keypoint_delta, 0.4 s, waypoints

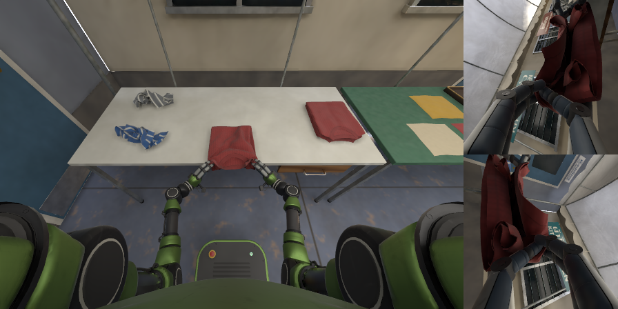R 123 698 432, -70 -44 57, 18 -87 -46, 0, tips 0 -6 145, 12 -1 145, -12 7 147. L -115 699 423, 69 -44 57, 17 87 46, 0, tips 0 6 145, 12 -1 145, -12 -6 147. Base. Head 0 55. Camera 1518, 0 82 57, 100 0 0

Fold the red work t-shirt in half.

R500500500486570537514430463t500455501i500550502m500542500 L500500500514573538485427462t500545501i500451501m500454499 B500500500 E500499
